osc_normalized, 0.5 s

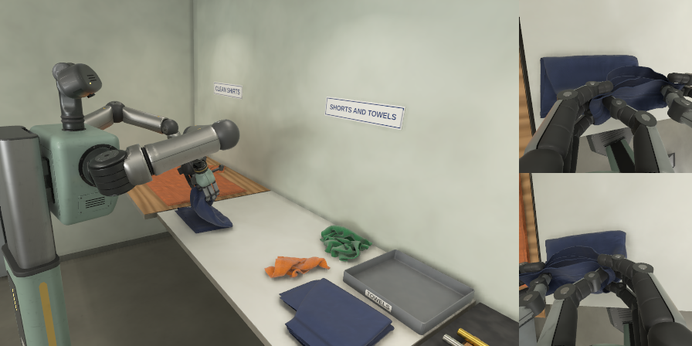R 572 -33 170, 40 8 -91, -20 -96 -17, 2, tips 0 -5 142, 23 -1 142, 0 14 147, -23 3 144. L 591 79 168, 30 -29 -91, -34 -92 19, 2, tips 0 4 142, 23 1 142, 0 -15 148, -23 -4 144. Base. Camera -294 -1152 722, 69 66 -30, 70 -71 5

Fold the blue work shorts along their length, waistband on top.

[0.002, 0.000, -0.002, 0.000, 0.000, 0.000, 1.00, 0.000, 0.000, 0.000, 0.000, 0.000, 0.000, 0.000, 0.000, 0.000, 0.000, 0.000, 0.000, 0.003, -0.001, -0.002, 0.000, 0.000, 0.000, 1.00, 0.000, 0.000, 0.000, 0.000, 0.000, 0.000, 0.000, 0.000, 0.000, 0.000, 0.000, 0.000, 0.000, 0.000, 0.000]
